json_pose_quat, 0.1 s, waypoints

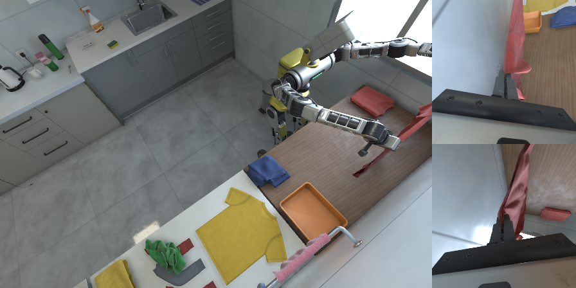R 632 -144 455, 35 57 -74, -90 -3 -44, 3. L 632 251 459, 30 -70 -64, -91 0 -42, 3. Base. Camera 651 -923 1345, -49 18 -86, 55 82 -14
{"right": {"position": [0.632, -0.144, 0.455], "rotation": [0.354, -0.714, 0.601, 0.055], "gripper": 0.003}, "left": {"position": [0.632, 0.251, 0.459], "rotation": [0.122, 0.581, -0.696, 0.404], "gripper": 0.003}, "base": [0.000, 0.000, 0.000]}

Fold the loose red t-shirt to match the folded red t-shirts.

{"right": {"position": [0.605, -0.150, 0.435], "rotation": [0.350, -0.713, 0.604, 0.060], "gripper": 0.005}, "left": {"position": [0.607, 0.250, 0.434], "rotation": [0.125, 0.581, -0.697, 0.402], "gripper": 0.000}, "base": [0.001, 0.000, 0.000]}
